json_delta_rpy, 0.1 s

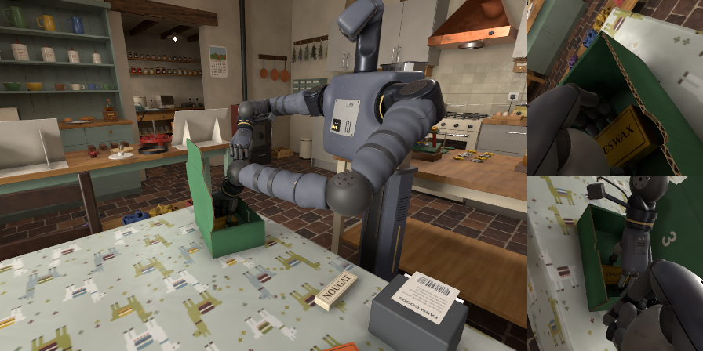R 401 -192 166, 0 0 -100, 54 84 0, 0, tips 21 44 80, 18 47 124, 6 43 75, -10 40 66, -22 39 60. L 527 -61 20, 20 1 -98, -5 100 0, 46, tips 16 -19 124, 21 -79 125, 4 -80 125, -12 -80 121, -27 -76 109. Base. Camera 699 728 433, -35 -88 -30, -93 38 -1

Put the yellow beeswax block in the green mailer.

{"left": {"position": {"x": 0.1, "y": -0.2, "z": -1.0}, "grip": 0.47, "thumb": {"thumb_x": -0.5, "thumb_y": 11.1, "thumb_z": 1.9}, "index": {"index_x": 0.1, "index_y": -7.4, "index_z": 0.7}, "middle": {"middle_x": -0.1, "middle_y": -2.9, "middle_z": 1.5}, "ring": {"ring_x": -0.1, "ring_y": -2.2, "ring_z": 0.6}}}
